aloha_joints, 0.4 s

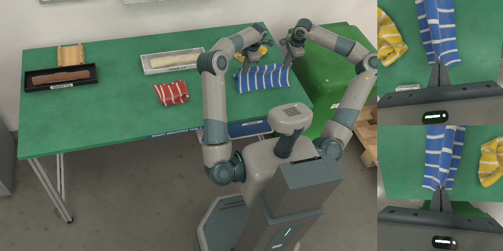R joints 130 44 -109 96 -66 93 -39, 603 -280 960, 12 0 -99, 99 -4 12, 2. L joints 137 0 -122 77 -42 75 -34, 612 -57 960, 12 0 -99, -99 4 -12, 2. Torso joints 443. Base. Camera -574 588 2195, 58 -18 -80, -24 -97 5
[2.384, 0.006, -2.135, 1.343, -0.740, 1.313, -0.592, 0.02, 2.266, 0.760, -1.896, 1.680, -1.159, 1.618, -0.674, 0.02, 0.443, 0.000, 0.000, 0.000]

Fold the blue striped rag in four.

[2.466, -0.003, -2.159, 1.345, -0.852, 1.221, -0.534, 0.00, 2.302, 0.757, -1.857, 1.663, -1.301, 1.537, -0.702, 0.00, 0.443, 0.000, 0.000, 0.000]
